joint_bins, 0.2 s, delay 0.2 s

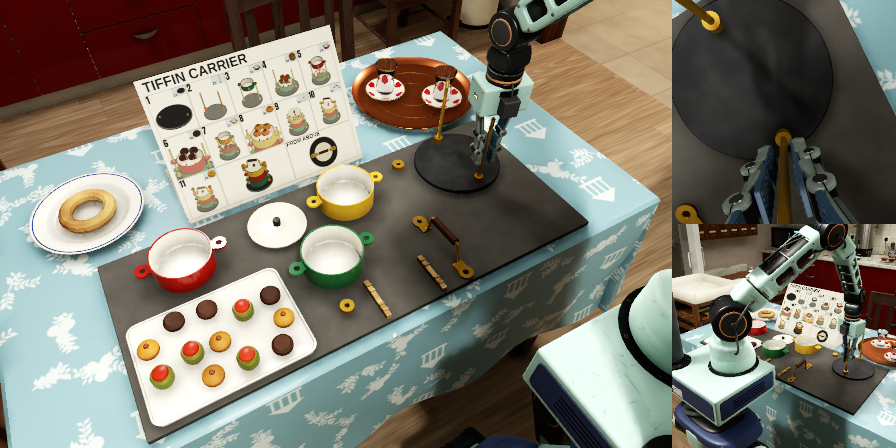R joints 31 48 22 97 -26 41 -160, 533 -132 102, 0 -1 -100, -24 -97 1, 17. Torso joints 392. Base. Camera -50 495 829, 58 -28 -76, -46 -89 -2

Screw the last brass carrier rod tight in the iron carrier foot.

127 128 128 128 128 128 128 0 128 128 128 128
